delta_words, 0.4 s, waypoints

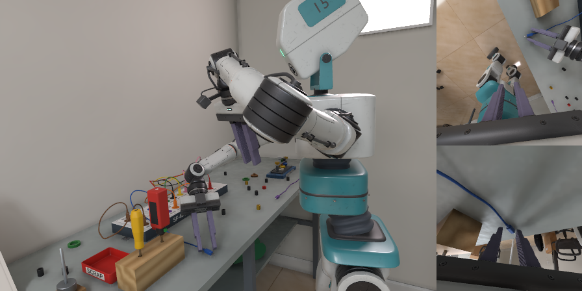R -61 451 841, 15 70 -69, 98 0 21, 33. L 80 175 783, 24 95 18, -62 0 79, 24. Base. Camera 1324, -1 17 99, 100 6 0

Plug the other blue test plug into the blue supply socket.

R down 7 tipaway 0 L right 0 B500500500
